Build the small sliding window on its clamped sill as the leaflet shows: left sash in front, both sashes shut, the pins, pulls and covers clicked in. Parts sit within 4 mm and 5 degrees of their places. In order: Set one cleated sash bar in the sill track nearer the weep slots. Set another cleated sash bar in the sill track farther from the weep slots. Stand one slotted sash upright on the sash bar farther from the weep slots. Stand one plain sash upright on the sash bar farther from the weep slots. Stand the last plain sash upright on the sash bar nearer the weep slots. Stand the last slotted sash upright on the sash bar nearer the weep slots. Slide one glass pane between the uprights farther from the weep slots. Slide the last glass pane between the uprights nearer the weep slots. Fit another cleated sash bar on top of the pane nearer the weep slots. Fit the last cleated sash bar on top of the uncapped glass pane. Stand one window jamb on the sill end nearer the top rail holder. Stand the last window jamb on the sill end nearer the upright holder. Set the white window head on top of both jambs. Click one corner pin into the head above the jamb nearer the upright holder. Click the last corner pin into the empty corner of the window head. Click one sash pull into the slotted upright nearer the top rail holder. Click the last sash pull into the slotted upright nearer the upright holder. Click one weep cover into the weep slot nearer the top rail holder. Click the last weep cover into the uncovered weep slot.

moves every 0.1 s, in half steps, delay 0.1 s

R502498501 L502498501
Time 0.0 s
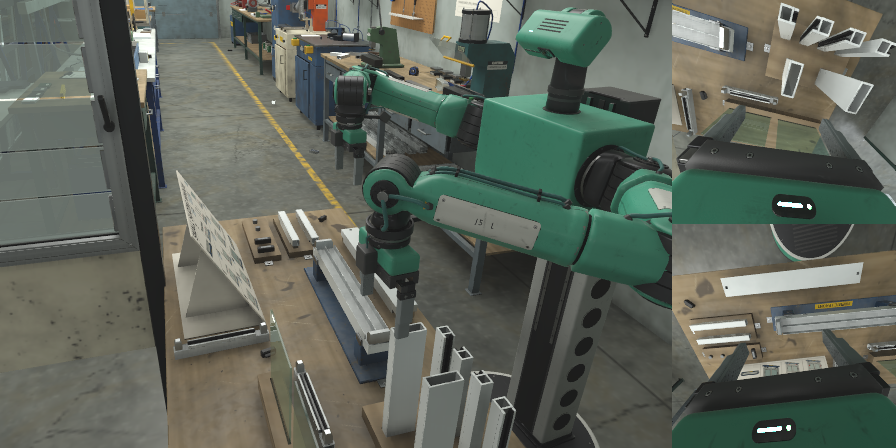C526 R507620567500600501539501408110e519577658 L520621419500600500538500408110e609579393

B502505497
B508516489
B515530480
B519538475
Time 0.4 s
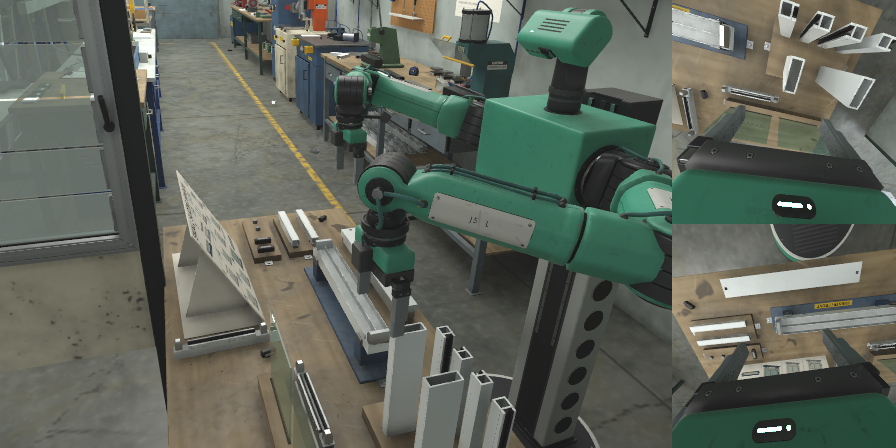C526 R508620567500600500537500407110e521577657 L517620419499600499536500407110e607579390

B518538476
B513528482
R506498510 B506513491
hold
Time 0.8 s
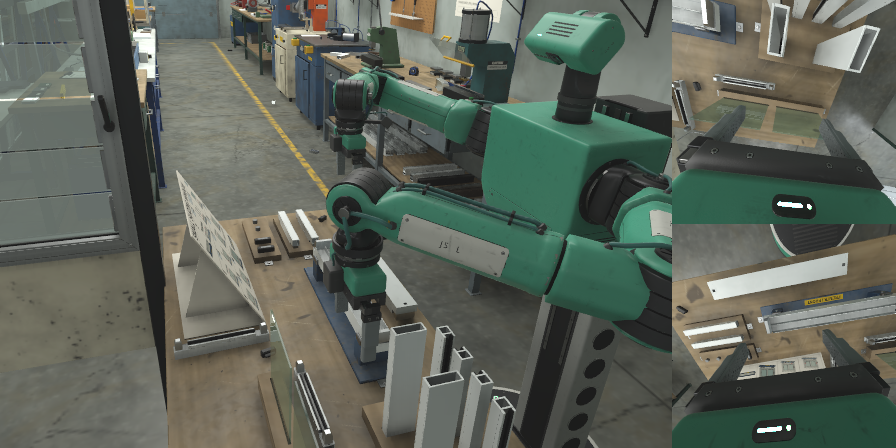C526 R508620556500600502531502405110e527577648 L508622408500600501531501405110e595579376

hold
hold
hold
hold
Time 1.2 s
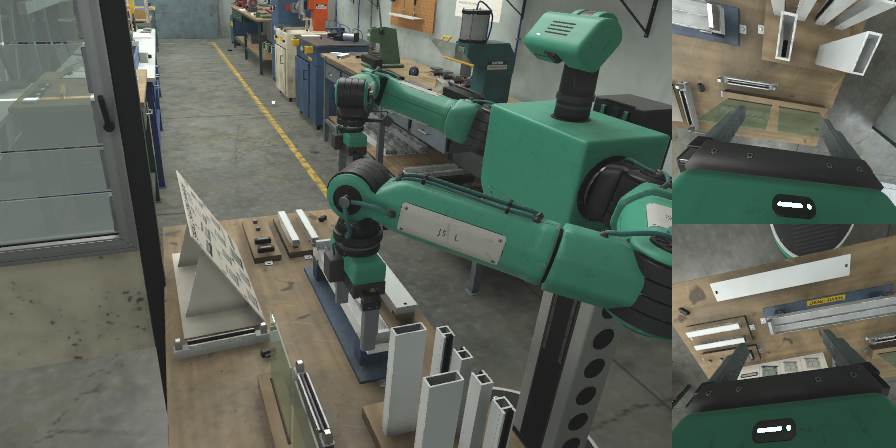C526 R508620560500600500531501405110e528577648 L508620411500600500531500405110e594579376

hold
hold
hold
hold
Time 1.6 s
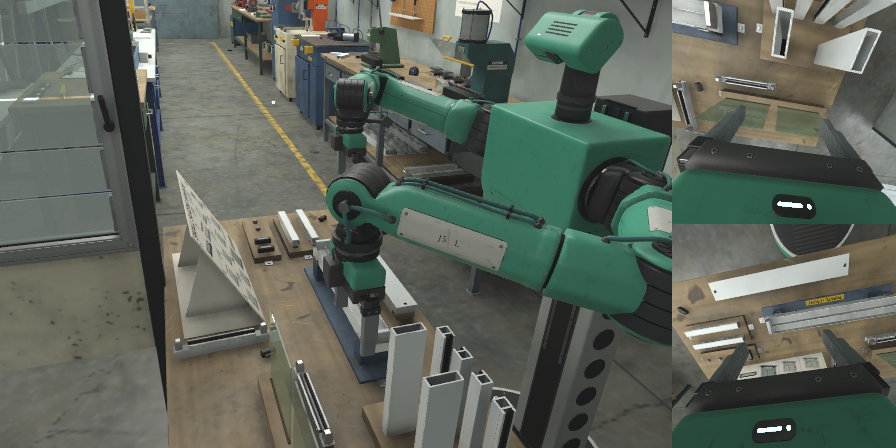C526 R508620558500600501531501405110e527577648 L508621410500600500531500405110e594579376

hold
R501508482500506500500 L515494490499506502500
R498518462500514500500 L532486480497514503500
R494528436499524502500 L551474462494522507500
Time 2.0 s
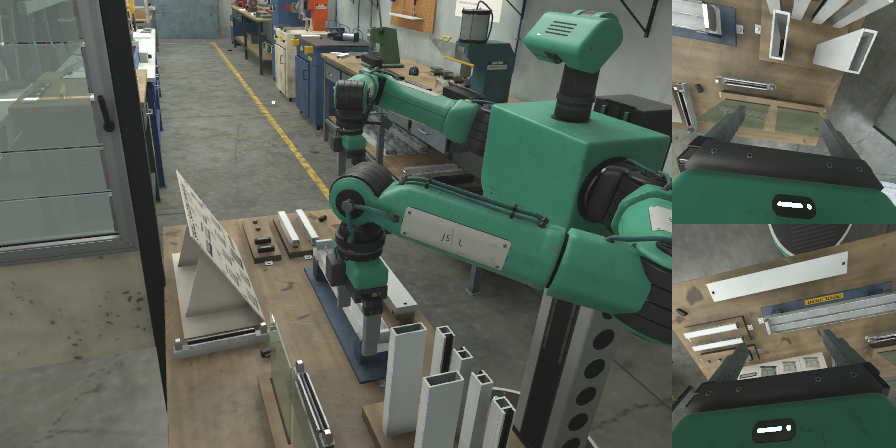C526 R508622556500600501528501404110e526577647 L510620409499600500528500404110e595579375

R491538415498532501500 L567468451494528509500
R492544405498534501500 L574464447494532509500
R490544404498536501460e449502410 L576464446494534509500
R490546406498536501460 L576464448494534509500
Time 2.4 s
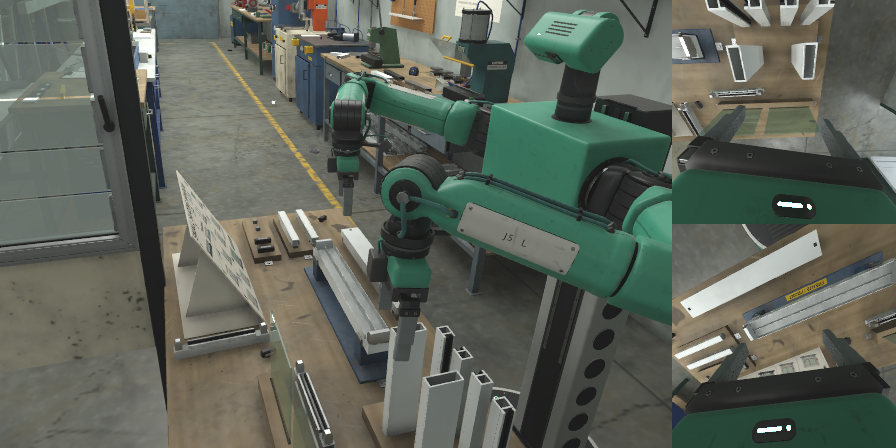C526 R505630538499600500506500400110e517578633 L523613399492600496507496400110e610579369

R490546406498536501460 L576464448494534509500
R490546406498536501466 L575462450492534508500e588504486
R488544406495536503500 L573462449492534508500
R488544406495536503500 L570466452494532509500
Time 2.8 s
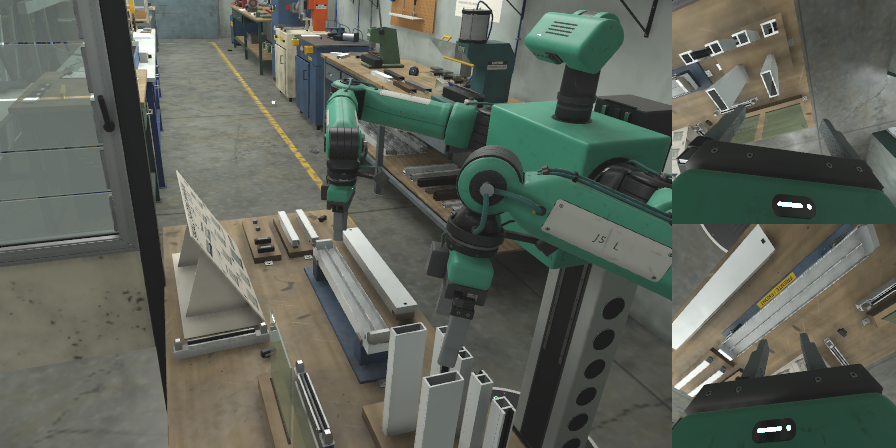C526 R503640518498600499479499402046e508580614 L539606387484598493482490402110e630581365

R488546406498536501500 L565468457494528507500
R488546406498536501500 L550474468495522505500
R488546406497536503500e489520402 L532482480497516503500
R487546408495536503500 L517492492498508501500
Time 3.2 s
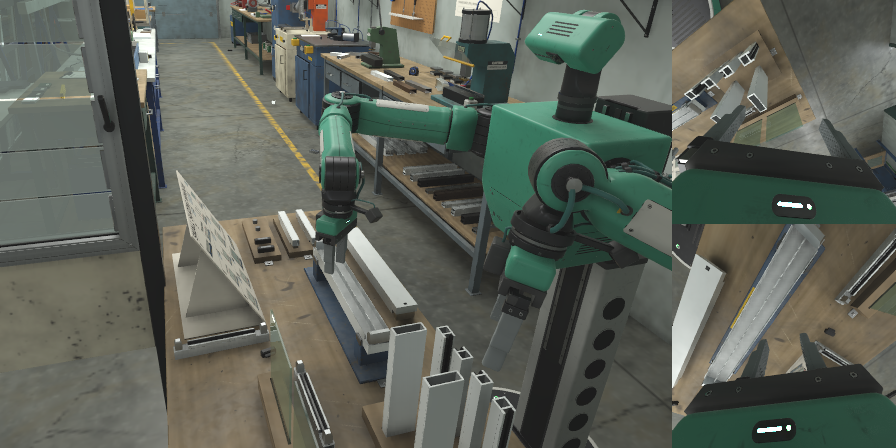C526 R500650498497600498454497411046e503585594 L551600378478597493465485408110e646583364

R487544408495536503500
R487546408498536501500
R487544408498536501500
R488544406498536501500
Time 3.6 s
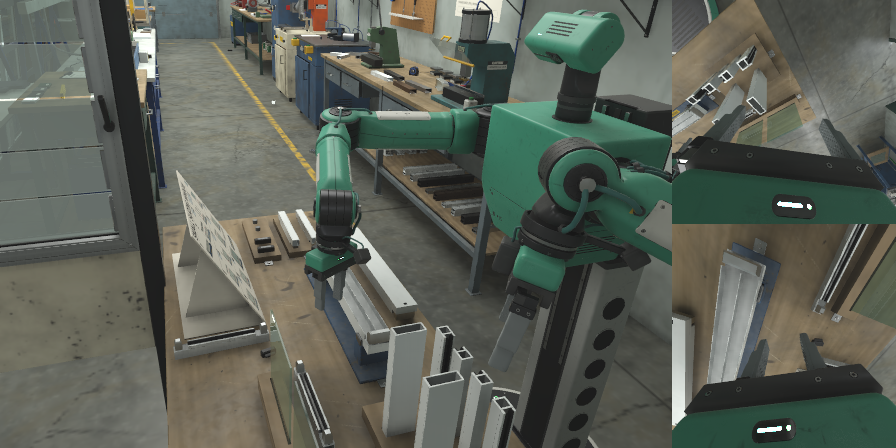C526 R497660477495600498432495426046e502590573 L552600378477597493463484408110e648584365

R488544406497536503500
R487544408495536503500 L501496504
R487544410495536503500
R486542413498534501500
